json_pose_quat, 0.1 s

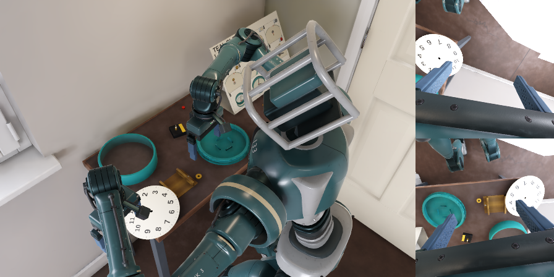R 286 52 270, 0 0 -100, 3 100 0, 105. L 306 391 239, 0 0 -100, 0 100 0, 110. Base. Camera -155 643 1093, 40 -55 -74, -81 -58 -1
{"right": {"position": [0.286, 0.052, 0.270], "rotation": [0.000, 0.015, 1.000, 0.000], "gripper": 0.105}, "left": {"position": [0.306, 0.391, 0.239], "rotation": [0.000, 0.000, -1.000, 0.000], "gripper": 0.110}, "base": [0.000, 0.000, 0.000]}

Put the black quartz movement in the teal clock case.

{"right": {"position": [0.300, 0.043, 0.260], "rotation": [0.000, 0.061, 0.998, 0.000], "gripper": 0.072}}
